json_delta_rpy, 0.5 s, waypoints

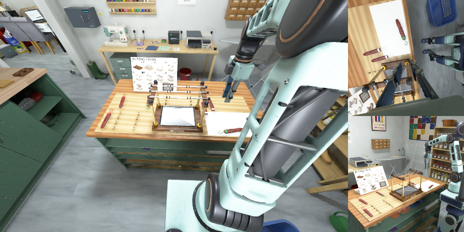R 466 -118 330, -2 -1 -100, -100 -7 2, 28. Base. Camera -3 138 718, 65 2 -76, 3 -100 0

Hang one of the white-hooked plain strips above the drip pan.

{"arm": {"position": {"x": 85.5, "y": -27.5, "z": -113.8}, "rotation": {"roll": -0.4, "pitch": 2.6, "yaw": 31.2}, "grip": 0.26}}
